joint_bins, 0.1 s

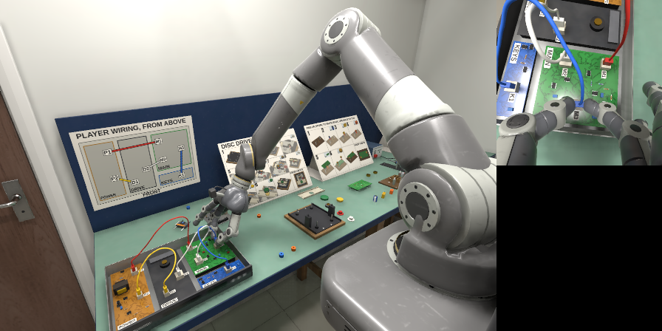R joints 22 48 34 110 8 32 -27, 560 193 884, -1 52 -85, 99 11 5, 10, tips 0 -18 176, 30 95 177, 0 15 178, -30 94 177. Torso joints 801. Base. Camera -64 403 1380, 82 -44 -37, -49 -87 -5

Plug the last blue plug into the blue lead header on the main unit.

128 129 127 127 128 128 128 0 128 128 128 128 128 128 128 128 128 128 128 128 128 128 128 128
